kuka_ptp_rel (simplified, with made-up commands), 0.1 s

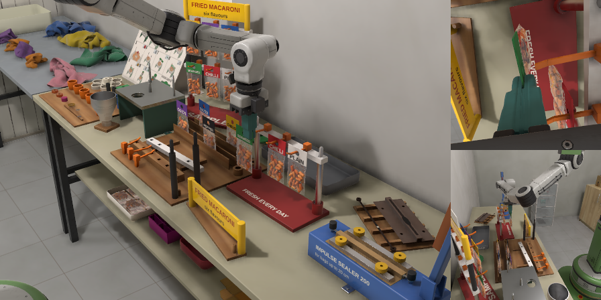R joints -36 59 95 102 -59 -92 12, 708 -158 212, 0 0 -100, 98 20 0, 1. Torso joints 593. Base. Camera 41 -1386 882, 39 80 -46, 90 -44 -2

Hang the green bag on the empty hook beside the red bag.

PTP_REL {A1 0.26, A2 0.69, A3 0.29, A4 -0.86, A5 -0.60, A6 0.82, A7 0.31}
GRIP(0.0)
